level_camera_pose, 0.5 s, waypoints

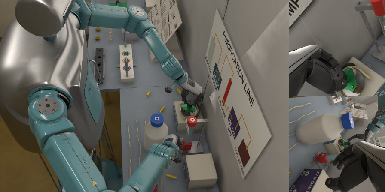R 134 967 521, 47 88 0, 0 0 100, 35, tips 15 22 124, 21 72 125, 4 71 125. L 212 999 796, -1 100 0, -99 -1 12, 22, tips 15 -28 124, 22 -65 126, 4 -65 125. Base. Camera 1146, 0 77 64, 100 -1 0
R534742380547588500500500600035t500500500i500500500m500500500 L553750449499600500401499512022t500500500i500500500m500500500 B500500500

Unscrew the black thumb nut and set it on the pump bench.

Rt500499500i500499500 L553750449499600500443500418008t501490497i499509498m501503499
